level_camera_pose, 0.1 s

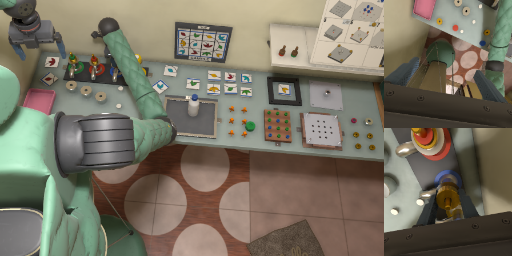R -286 1308 1067, 0 100 0, 15 0 99, 41. L -407 853 707, 0 100 0, 99 0 11, 110. Camera 2200, 5 88 48, 100 -6 0
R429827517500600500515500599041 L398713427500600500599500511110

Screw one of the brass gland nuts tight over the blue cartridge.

R429827517500600500495500600032
